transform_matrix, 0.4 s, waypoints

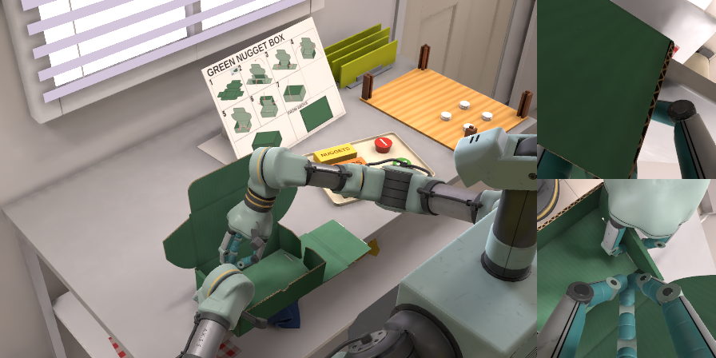R 544 86 112, 8 40 -91, 90 36 24, 0, tips 0 -6 146, 6 4 148, -7 5 147. L 537 144 21, 51 -22 -83, -65 53 -54, 7, tips 0 10 144, 14 -8 146, -8 -2 143. Base. Camera -269 710 1164, 58 -52 -63, -66 -75 0
right matrix: -0.425 0.902 0.079 0.544 0.843 0.363 0.398 0.086 0.330 0.235 -0.914 0.112; gripper: 0.000; thumb: 0.000 -0.006 0.146; index: 0.006 0.004 0.148; middle: -0.007 0.005 0.147
left matrix: -0.559 -0.654 0.509 0.537 -0.819 0.530 -0.219 0.144 -0.126 -0.540 -0.832 0.021; gripper: 0.007; thumb: 0.000 0.010 0.144; index: 0.014 -0.008 0.146; middle: -0.008 -0.002 0.143
base: 0.000 0.000 0.000

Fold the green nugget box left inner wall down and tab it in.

right matrix: -0.466 0.885 0.007 0.535 0.863 0.452 0.223 0.025 0.194 0.110 -0.975 0.059; thumb: 0.000 -0.003 0.144; index: -0.001 0.000 0.144; middle: -0.001 0.002 0.144
left matrix: -0.559 -0.654 0.509 0.537 -0.819 0.531 -0.218 0.144 -0.128 -0.538 -0.833 0.020; gripper: 0.000; thumb: 0.000 0.009 0.143; index: 0.003 0.000 0.140; middle: -0.003 -0.003 0.141
